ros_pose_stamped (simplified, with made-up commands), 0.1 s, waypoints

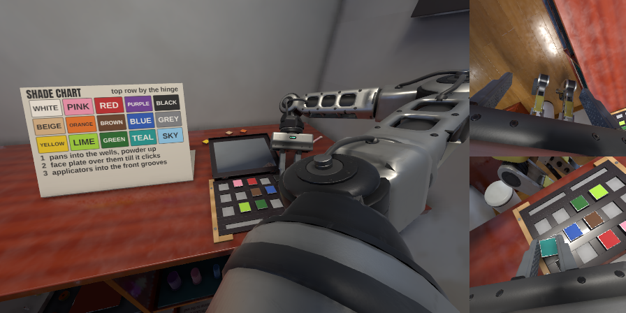R 117 -448 51, -24 61 -75, 93 37 0, 27. L 442 147 253, 0 0 -100, 0 -100 0, 110. Base. Head -60 34. Camera 84 -77 350, 41 -72 -57, -87 -50 0
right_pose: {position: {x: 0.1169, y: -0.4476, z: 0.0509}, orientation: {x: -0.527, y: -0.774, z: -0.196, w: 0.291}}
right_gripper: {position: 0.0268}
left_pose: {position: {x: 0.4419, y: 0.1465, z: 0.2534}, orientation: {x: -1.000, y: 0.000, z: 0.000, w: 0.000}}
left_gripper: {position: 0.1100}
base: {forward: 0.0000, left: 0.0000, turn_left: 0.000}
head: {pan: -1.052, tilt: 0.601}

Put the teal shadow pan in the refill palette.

right_pose: {position: {x: 0.1244, y: -0.3864, z: 0.0469}, orientation: {x: -0.399, y: -0.845, z: -0.153, w: 0.321}}
right_gripper: {position: 0.0000}
left_pose: {position: {x: 0.4420, y: 0.1466, z: 0.2533}, orientation: {x: -1.000, y: 0.000, z: 0.000, w: 0.000}}
head: {pan: -1.050, tilt: 0.600}
